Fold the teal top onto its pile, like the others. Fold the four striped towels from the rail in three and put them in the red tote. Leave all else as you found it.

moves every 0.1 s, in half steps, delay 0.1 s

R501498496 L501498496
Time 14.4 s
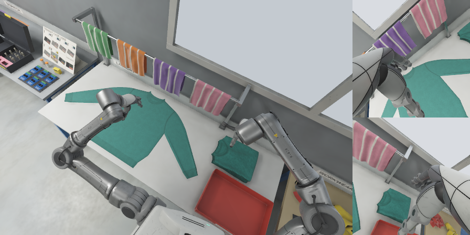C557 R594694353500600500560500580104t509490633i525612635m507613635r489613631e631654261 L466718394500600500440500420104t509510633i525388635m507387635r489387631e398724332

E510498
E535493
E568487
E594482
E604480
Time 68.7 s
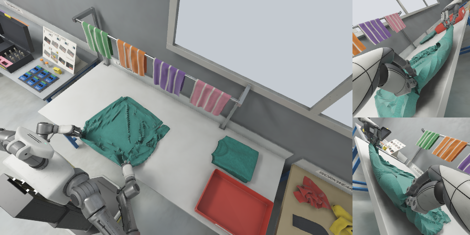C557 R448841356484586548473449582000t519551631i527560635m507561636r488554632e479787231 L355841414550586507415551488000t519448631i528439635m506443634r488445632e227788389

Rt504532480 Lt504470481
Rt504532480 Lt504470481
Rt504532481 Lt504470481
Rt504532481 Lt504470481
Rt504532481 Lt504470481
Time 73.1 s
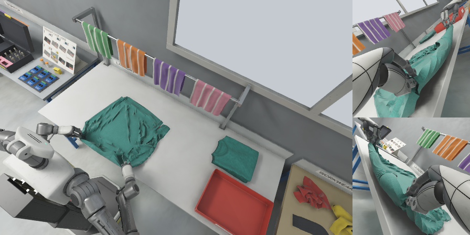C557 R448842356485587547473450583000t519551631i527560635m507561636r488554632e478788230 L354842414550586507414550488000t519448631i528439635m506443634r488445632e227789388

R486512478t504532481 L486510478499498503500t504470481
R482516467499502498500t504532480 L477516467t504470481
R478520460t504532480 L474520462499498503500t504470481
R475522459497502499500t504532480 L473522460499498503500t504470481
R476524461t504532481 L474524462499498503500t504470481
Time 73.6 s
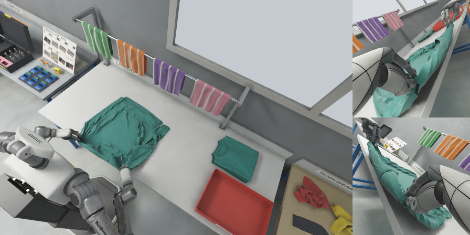C557 R444845350486587547474451583000t519551631i527560635m507561636r488554632e471788225 L350845408548587507414549487000t519448631i528439635m506443634r488445632e225789380

R482526467497502499500t504532481 L480526468499498503500t504470481
R487528475497502499500t504532480 L485528476498496504500t504470481
R491530485496504500500t504532480 L489530486498496504500t504470481
R495532491495504499500t504532480 L496532493499496505500t504470481
R498534497495504499500t504532481e490522504 L498534497499496505500t504470481
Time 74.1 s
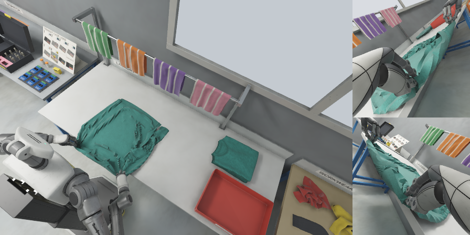C557 R440852342487588545476453585000t519551631i527560635m507561636r488554632e462789219 L345852401546588508413547484000t519448631i528439635m506443634r488445632e224790369

R499538498493506500500t504532481e490526506 L499538498499494505500t504470481
R499542498492506498500t504532480e486528504 L499540498498492508500t504470481
R499540498492506498500t504532480e483528503 L499540498498492508500t504470481
R497538499493506500500t504532480e482528504 L499540498497494507500t504470481
R499536498495508499500t504532481e483526503 L499536498499494505500t504470481
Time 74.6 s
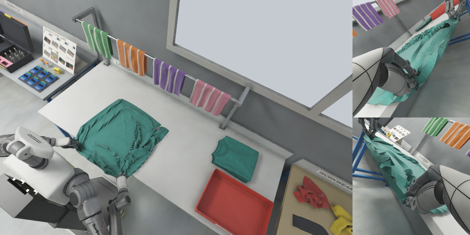C557 R439863341491591541480458589000t519551631i527560635m507561636r488554632e458796220 L345863400540591510411541478000t519448631i528439635m506443634r488445632e226798364

R499530498495506499500t504532481e485522502 L499530498499496505500t504470481
R499524498495504499500t504532480e488518503 L499524498499496505500t504470481
R500514500t504532480e492510502 L500514500t504470481
Rt504532480e498504501 Lt504470481
Rt504532481 Lt504470481
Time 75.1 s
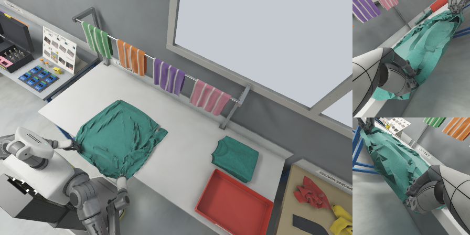C557 R439870341493593537483462591000t519551631i527560635m507561636r488554632e455801220 L345870400536593510411537474000t519448631i528439635m506443634r488445632e229803362

Rt504532481 Lt504470481
Rt504532480 Lt504470481
Rt504532480 Lt504470481
Rt504532480 Lt504470481
R501500502t504532481 L501500502t504470481
Rt504532481 Lt504470481
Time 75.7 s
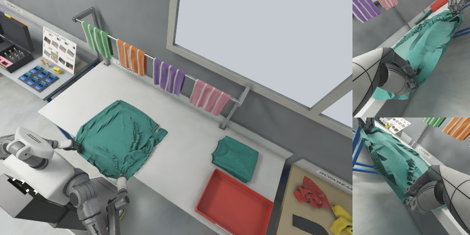C557 R439870341493593537483462591000t519551631i527560635m507561636r488554632e455801220 L345870400536593510411537474000t519448631i528439635m506443634r488445632e228803362

Rt504532480 Lt504470481
Rt504532480 Lt504470481
Rt504532480 Lt504470481
Rt504532481 Lt504470481
Rt503528484i494478490m499487494r500501500 Lt503473485i494521491m500508496r500499500
Rt500512494i496489495m499494497r500506500 Lt500490495i495511496m500501499r500494500
Rt498492501i498501499m499502499r500509500 Lt498510502i496500499m501494501r500491500
Rt497484503i498506500m499505500r500509499 Lt497517503i496494500m501491501r500491500
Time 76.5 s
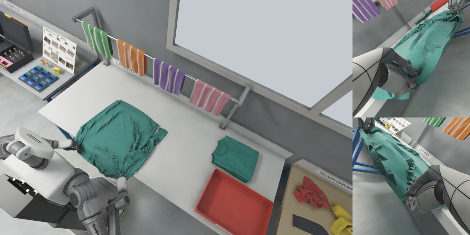C557 R439871341493593537483463591000t519551632i527560636m507561636r488556631e455802220 L345870400536593510411537474000t519448631i530440635m506442634r488444631e229803362

Rt497483503i499506500m500506500r500508500 Lt497519504i497496500m501491502r500493500
Ri499505500 Lm500495501
Rt499497500i500501500 Lt499504500i499498500m500499500
Rt500501500 Lt500499500
Rt500498500i500502500m500503500r500503500 Lt500501500i501498500m500498500r500497500
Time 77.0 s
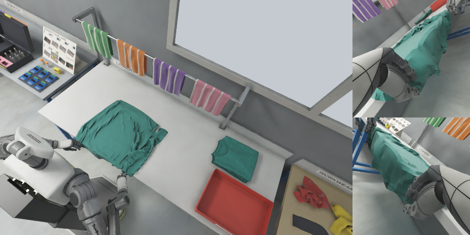C557 R439871341493593537483463591017t516533634i525567635m507567635r488567631e455802220 L345870400536593510411537474018t516467635i524434635m507433636r488433631e229803362

Rt499494500i500506500m500506500r500507500 Lt499505500i500494500m500495500r500494500
Ri500507500m500506500 Lt499506499i500493500m500493500r500493500
Rm500504500 Lt499504500i500495500m500495500
hold
Lt500501500
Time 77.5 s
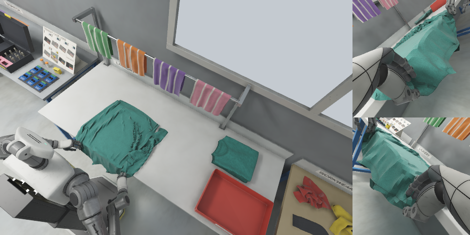C557 R439871341493593537483463591029t515528634i525573635m507573635r488574631e455802220 L345870400536593510411537474029t515472634i525427635m507427635r488426631e229803362

Rt500497500i500502500m500502500r500503500 Lt500503500i500497500m500498500r500497500
Rt499494500i500505500m500506500r500506500 Lt499506500i500494500m500494500r500494500
Rt499493500i500507500m500507500r500507500 Lt499507500i500493500m500493500r500493500
hold
hold
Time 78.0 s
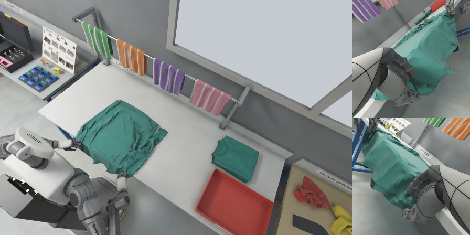C557 R439871341493593537483463591039t514523634i525578635m507579635r488579631e455802220 L345870400536593510411537474040t514477634i525421635m507421635r488420631e229803362

Rm500501500
Rt500499500
hold
hold
hold
